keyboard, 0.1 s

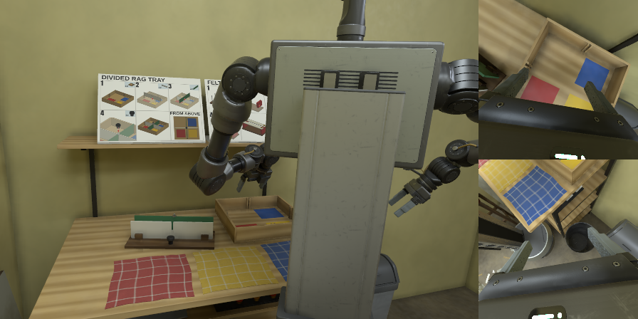R 597 406 1105, -62 76 17, 26 0 96, 110. L 69 431 1350, -28 84 46, 85 0 53, 110. Base. Camera 614, 1 22 98, 100 -4 0

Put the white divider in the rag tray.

L> a11 f2 s5 q2 l1
